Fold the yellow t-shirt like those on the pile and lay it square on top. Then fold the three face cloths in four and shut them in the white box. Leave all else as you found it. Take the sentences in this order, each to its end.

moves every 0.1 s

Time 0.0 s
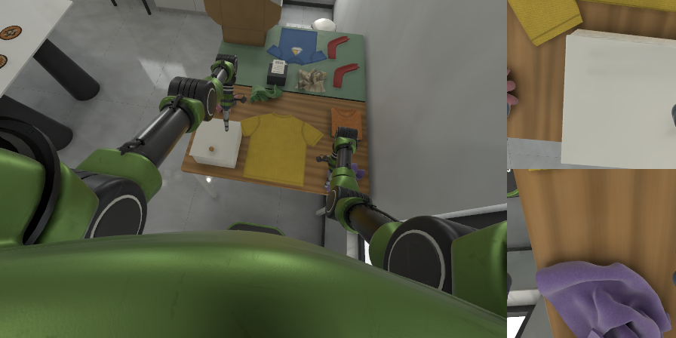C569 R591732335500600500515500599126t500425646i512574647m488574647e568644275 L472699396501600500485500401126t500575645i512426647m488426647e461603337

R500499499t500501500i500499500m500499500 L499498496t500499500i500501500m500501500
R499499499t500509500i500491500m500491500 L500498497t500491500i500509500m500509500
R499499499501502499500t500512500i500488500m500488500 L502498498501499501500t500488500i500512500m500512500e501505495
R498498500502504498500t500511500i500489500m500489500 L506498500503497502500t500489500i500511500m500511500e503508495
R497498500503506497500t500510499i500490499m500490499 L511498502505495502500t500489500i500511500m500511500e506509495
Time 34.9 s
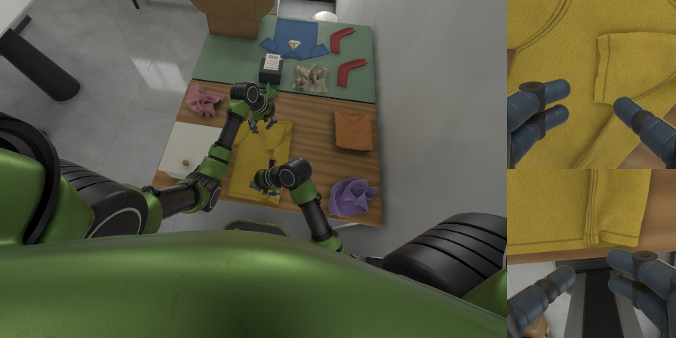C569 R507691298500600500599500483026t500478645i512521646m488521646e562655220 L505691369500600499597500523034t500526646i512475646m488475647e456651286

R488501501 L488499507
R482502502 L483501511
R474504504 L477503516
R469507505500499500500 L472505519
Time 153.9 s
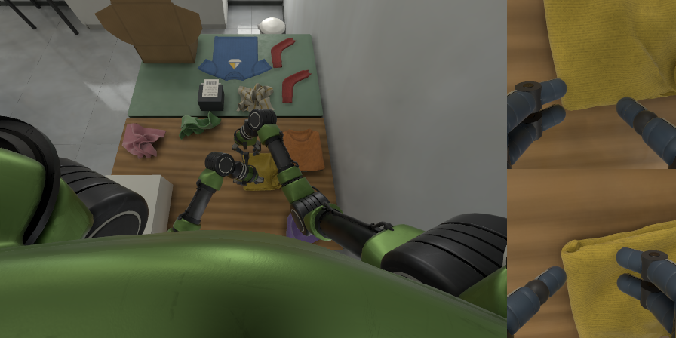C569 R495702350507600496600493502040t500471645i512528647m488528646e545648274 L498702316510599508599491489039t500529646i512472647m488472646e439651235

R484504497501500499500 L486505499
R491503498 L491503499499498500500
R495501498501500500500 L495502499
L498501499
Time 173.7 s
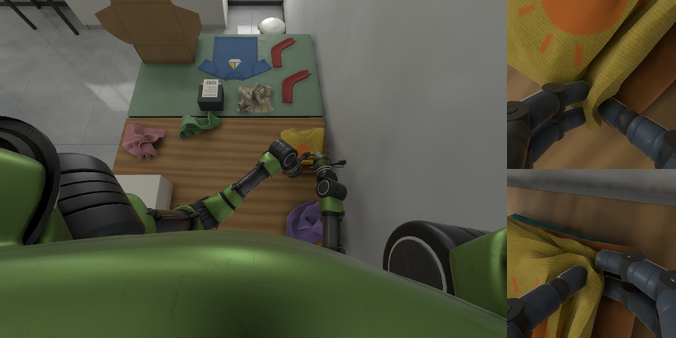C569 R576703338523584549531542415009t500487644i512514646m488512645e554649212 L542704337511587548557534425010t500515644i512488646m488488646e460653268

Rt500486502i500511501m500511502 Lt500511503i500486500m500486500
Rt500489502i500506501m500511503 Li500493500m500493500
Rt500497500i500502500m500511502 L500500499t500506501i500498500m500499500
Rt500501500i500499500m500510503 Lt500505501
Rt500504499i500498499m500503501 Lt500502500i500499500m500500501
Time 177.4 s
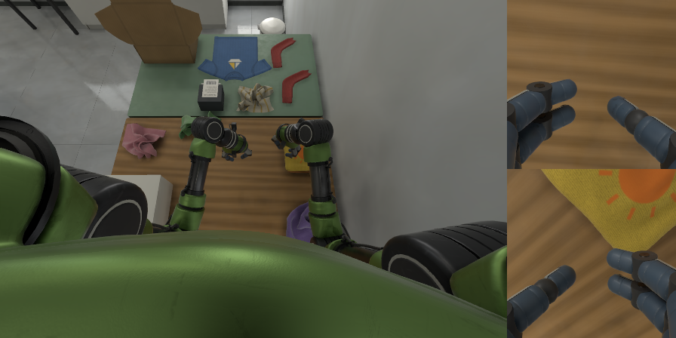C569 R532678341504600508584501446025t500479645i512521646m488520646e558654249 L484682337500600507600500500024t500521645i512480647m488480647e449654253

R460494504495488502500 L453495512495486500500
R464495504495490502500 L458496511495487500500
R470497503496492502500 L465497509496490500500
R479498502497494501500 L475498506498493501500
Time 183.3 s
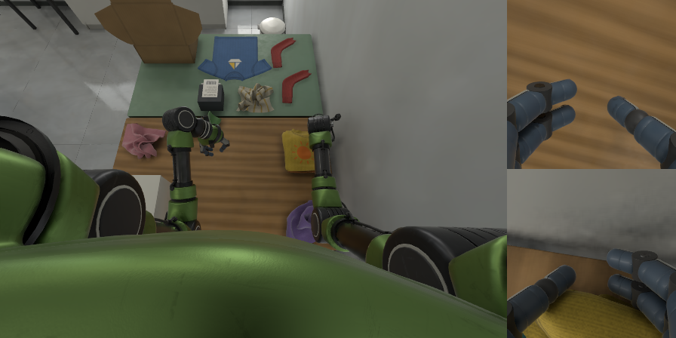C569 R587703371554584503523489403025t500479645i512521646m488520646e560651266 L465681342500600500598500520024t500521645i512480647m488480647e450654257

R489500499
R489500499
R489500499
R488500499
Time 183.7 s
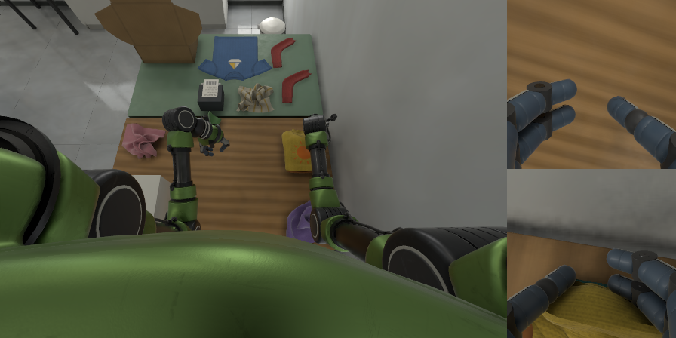C569 R583704371555584503523489403025t500479645i512521646m488520646e559651266 L465681342500600500598500520024t500521645i512480647m488480647e450654257

R490499499
R492499499
R494499499
hold
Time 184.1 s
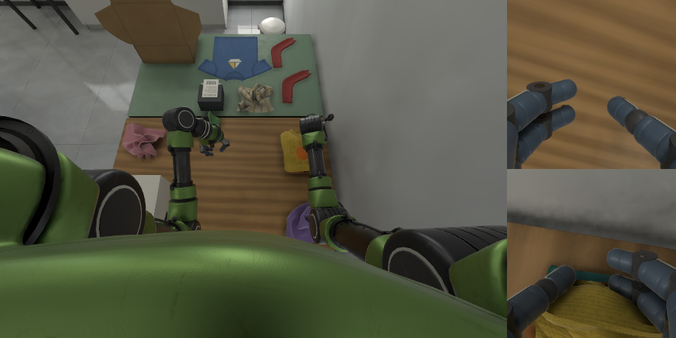C569 R581703371555584503523489403025t500479645i512521646m488520647e558651266 L465681342500600500598500520024t500521645i512480647m488480647e450654257

R499499499
R503498499
R507495499
R510491499
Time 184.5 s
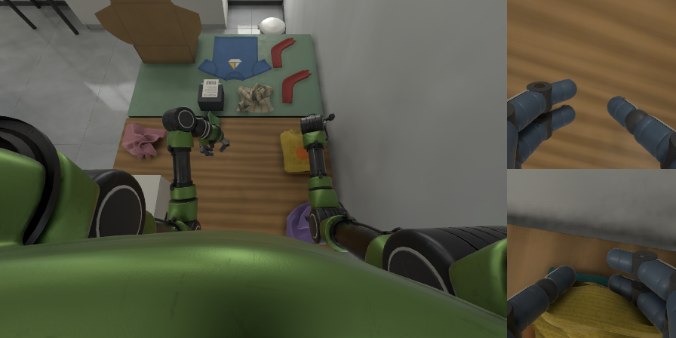C569 R582703371554584503523489403025t500479645i512521646m488520647e558651266 L465681342500600500598500520024t500521645i512480647m488480647e450654257

R510486499
R508481500
R506477500
R504474501
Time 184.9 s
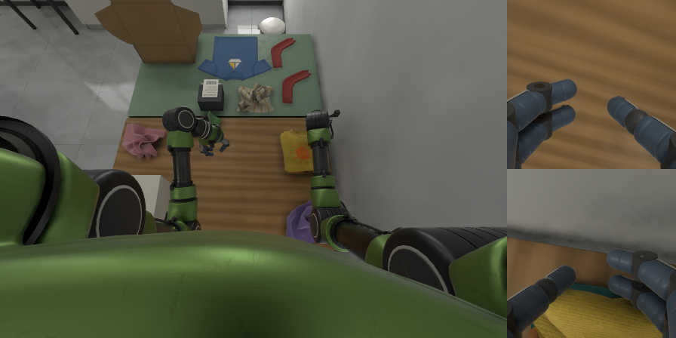C569 R585696371554584503523489403025t500479645i512521646m488520647e559651266 L465681342500600500598500520024t500521645i512480647m488480647e450654257

R502476501
R501479502
R500484501
R500489500
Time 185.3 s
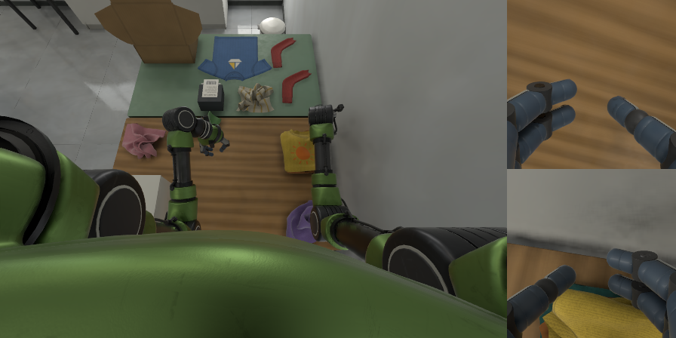C569 R585689372554584503523489403025t500479645i512521646m488520647e559651267 L465681342500600500598500520024t500521645i512480647m488480647e450654257

hold
R500497500
hold
hold
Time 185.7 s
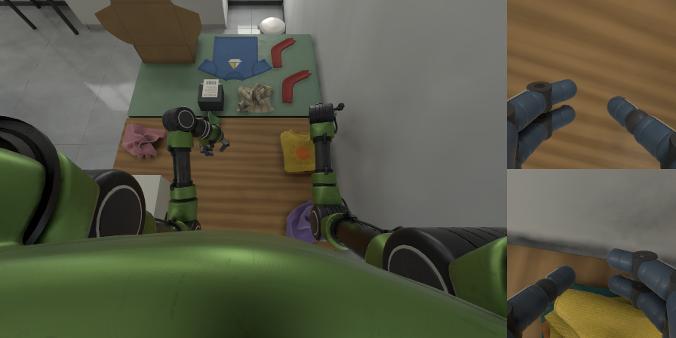C569 R585688372554584503523489403025t500479645i512521646m488520647e559651267 L465681342500600500598500520024t500521645i512480647m488480647e450654257

R500499499
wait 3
R500499498
hold
hold
R500499499
hold
hold
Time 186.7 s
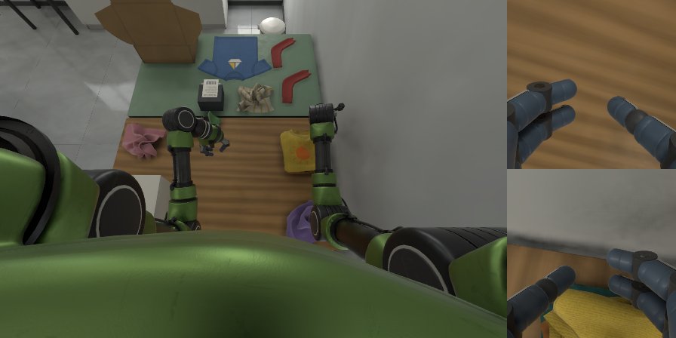C569 R585688372554584503523489403025t500479645i512521646m488520647e559651267 L465681342500600500598500520024t500521645i512480647m488480647e450654257

B500503502
B499513507
B497527514
B496541520
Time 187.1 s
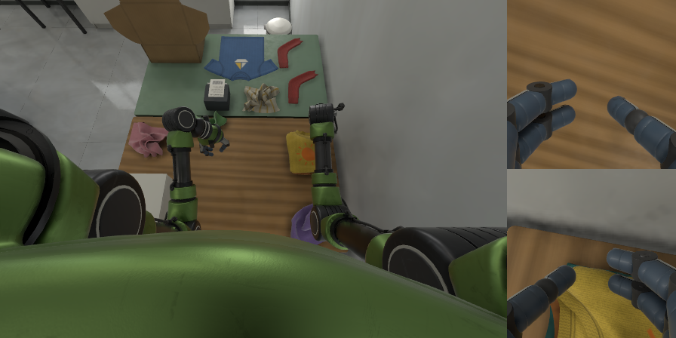C569 R581688371554584503523489403025t500479645i512521646m488520647e556650266 L461680340499600500598501520024t500521645i512480647m488480647e447654255

B495551526
B494557530
B493559531
B493557529
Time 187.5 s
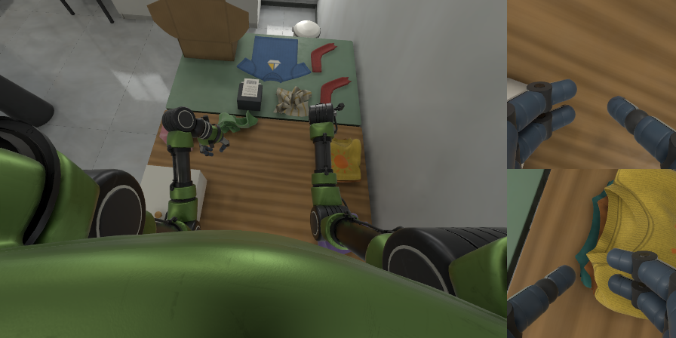C569 R580687370555584503523489403025t500479645i512521646m488520647e558650264 L460680339500600500598500520024t500521645i512480647m488480647e449653254

B494550526
B495540522
B497528515
B499515508
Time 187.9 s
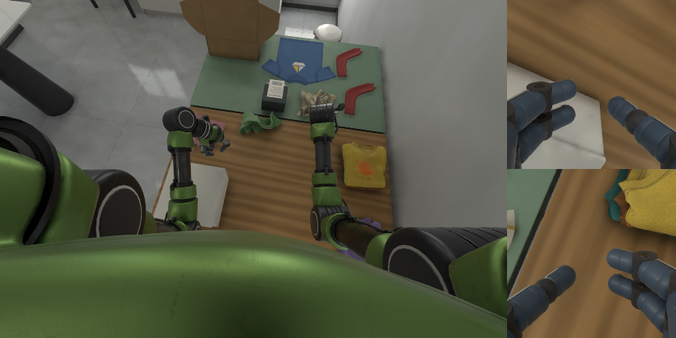C569 R586684369555584503522489403025t500479645i512521646m488520647e561647264 L465677339501600500598499519024t500521645i512480647m488480647e452651254

hold
hold
hold
hold
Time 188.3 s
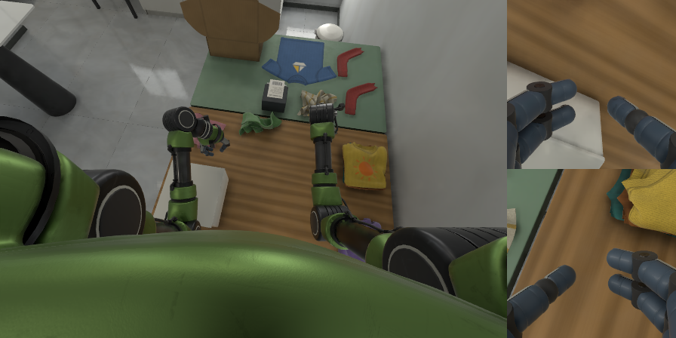C568 R584684375554584504524489403025t500479645i512521646m488520647e558647270 L464677344500600500598500521024t500521645i512480647m488480647e449650259

hold
hold
hold
hold
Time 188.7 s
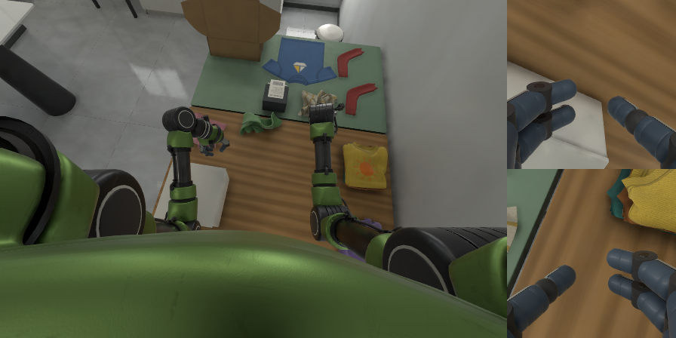C570 R585691366555584503522489403025t500479645i512521646m488520647e559654261 L465684336500600500598500519024t500521645i512480647m488480647e449657251

hold
R499499500500499501500t500497500i500502500m500503500 L501499500501501500500t500505500i500495500m500495500
R497498500501497501500 L502499502502502500500
R493497502501495503500i500502500m500502500 L504500506504504500500t500504500
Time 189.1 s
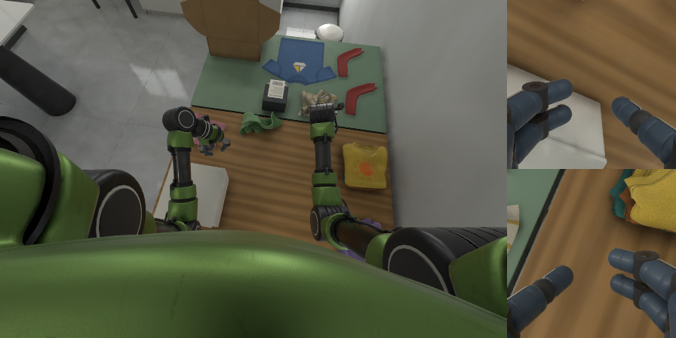C570 R584691366554584504524489404029t500476645i512522646m488523647e558654261 L465684337500600502598500518032t500525646i512476647m488476647e449657251

R490497503501492504500 L506500509506506500500
R486496506502488506500 L508500513508508500500
R483496508502485508500 L510500517510510500500
R480496509503484509500 L512501519511512500500
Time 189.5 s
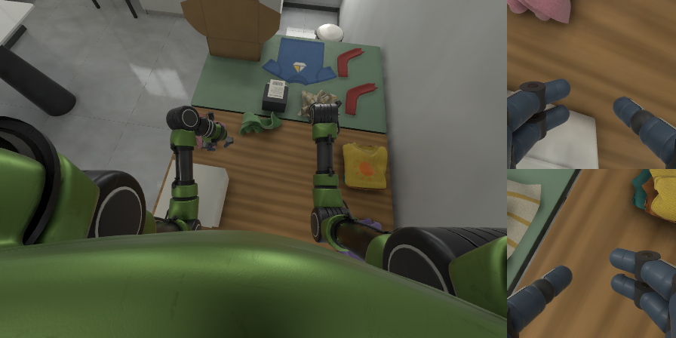C570 R579690369546588513539494408030t500476645i512523647m488523647e558654260 L468684342501599512600499508034t500526646i512475647m488475647e449657253

R478497509503484509500 L512502519511512500500
R477497509503484509500 L512502519511512500500
R477497509502483509500 L511502519512512500500
R476497510502483510500 L511503518512512500500
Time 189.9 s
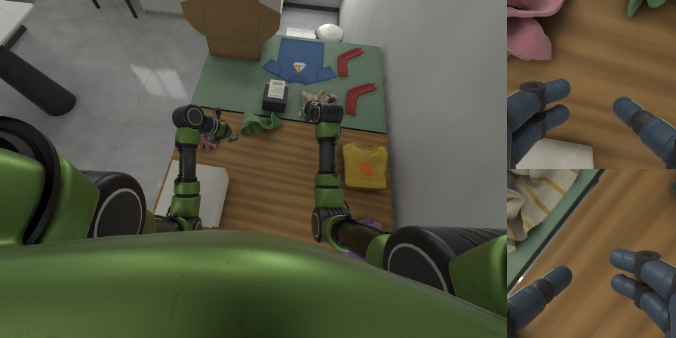C570 R570689373532592524557501418030t500476645i512523647m488523647e559654260 L472685350503597525600499493034t500526646i512475647m488475647e449657255

R475498510503483510500 L512503518512512500500
R474498510503483510500 L512503518512512500500
R474498510503483509500 L512504518512512500500
R474498511503484509500 L511504518512512500500
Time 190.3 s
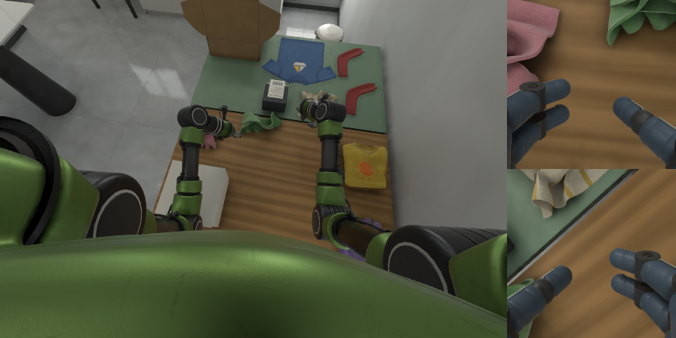C570 R561689377516593532572511431030t500476645i512523647m488523647e559654261 L476686357507592538598501478034t500526646i512475647m488475647e449657256

R473499511502484509500 L511505518511512500500
R473499511502483509500 L511505518512511501500
R472499511502483509500 L511507518513510502500
R471499511502483506500 L511508517513510503500
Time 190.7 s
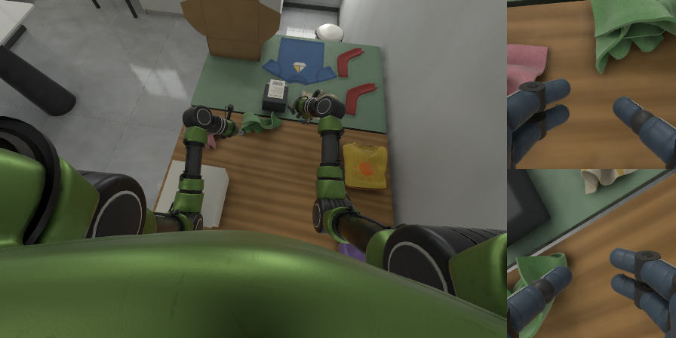C570 R551689381499593536582521447030t500476645i512523647m488523647e560652266 L480688364512586550594507466034t500526646i512475647m488475647e449657258

R470501511501483503500 L511510517513509504500
R468503512501483498500 L511512517514509504500
R467506512500483495500 L512514517514509504500
R464509513500483493500 L511516517514509503500
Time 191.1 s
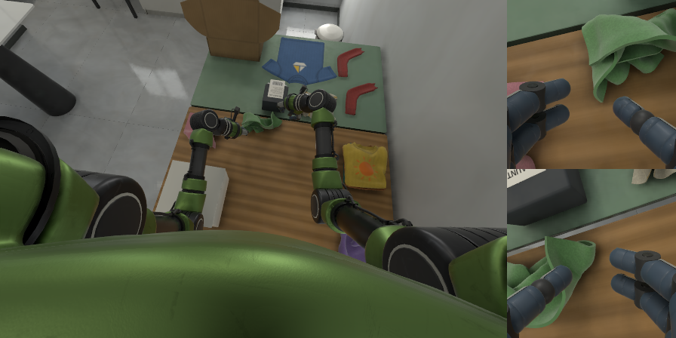C570 R539690386494593536592519466030t500476645i512523647m488523647e558650273 L484693371514578562589518458034t500526646i512475647m488475647e450657258

R464511512499483492500 L511517516513509503500
R468511511500485493500 L509515514512508503500
R474509508500488494500 L508513511510507503500
R482506505500492496500 L506509508507504502500
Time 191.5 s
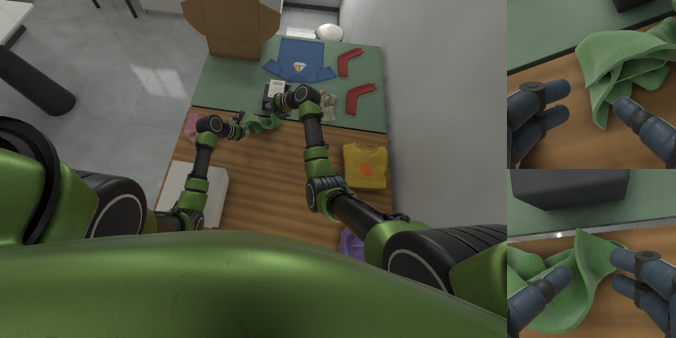C570 R529694390496594534598510482030t500476645i512523647m488523647e555646280 L488698376517569570584527453034t500526646i512475647m488475647e450657259

R488503503500494498500 L504505505505503501500
R494501501 L502502502
hold
R499499499500500500500
R500499499
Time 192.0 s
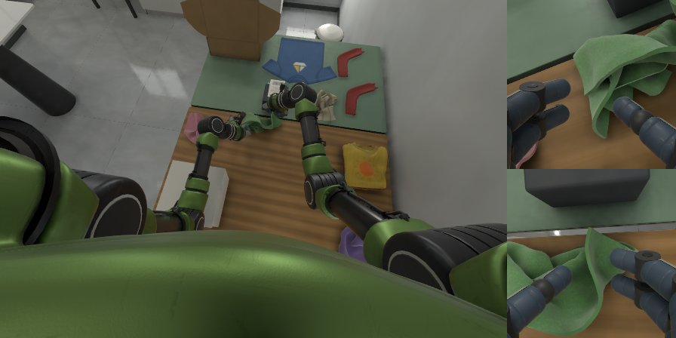C570 R526695390496594534599509486030t500476645i512523647m488523647e554645283 L489699377518567572583529452034t500526646i512475647m488475647e450657259

hold
hold
hold
L500499498
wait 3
R500500500 L499499500
R500501500 L498499500500500501500
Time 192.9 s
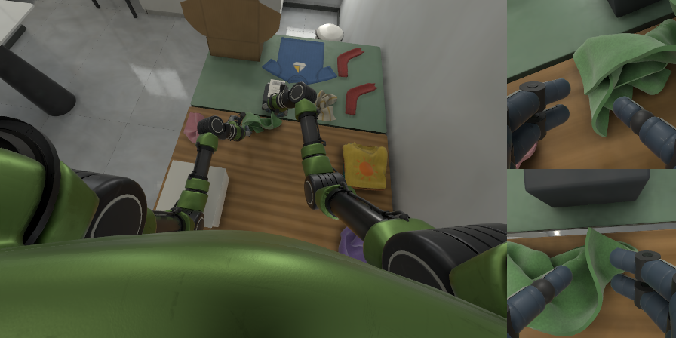C570 R526695391496594534599509486030t500476645i512523647m488523647e554645283 L488699377518567572583529452034t500526646i512475647m488475647e450657259

R500504501 L497500502500501502500
R500506501 L496500503501501503500
R500508502 L494502506501502504500
R500510503 L494503507501502504500
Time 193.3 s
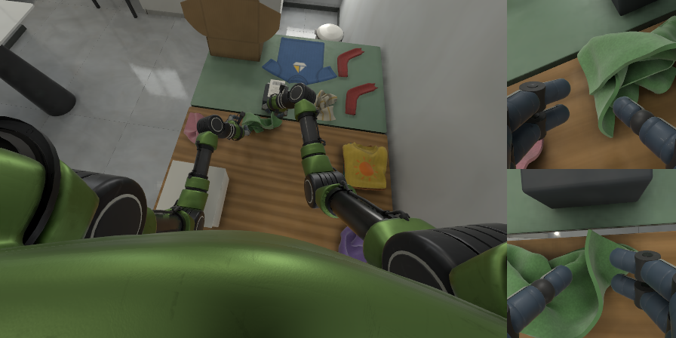C570 R526697391496594534599509486030t500476645i512523647m488523647e554644284 L487699378517567572581532451034t500526646i512475647m488475647e450657261

R500512503 L494504508501502505500
R500513503 L496505508501502505500
R500512503 L497506508501502505500
R500511503 L499507508501502504500
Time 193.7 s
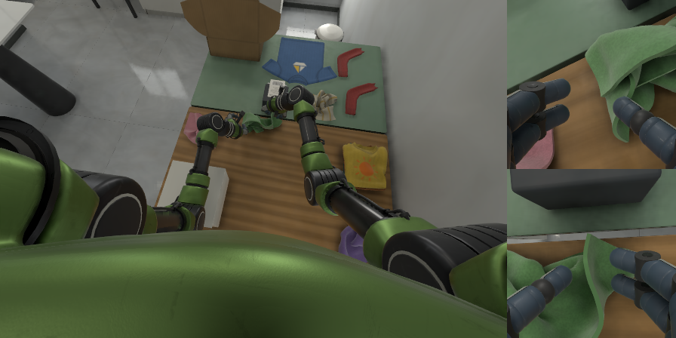C570 R526702393496594534599509486030t500476645i512523647m488523647e553643285 L485702381515567573578537450034t500526646i512475647m488475647e451657264

R500512504 L501509508
R499512503 L502512508
R500512504 L502514507
R500512503 L502514506
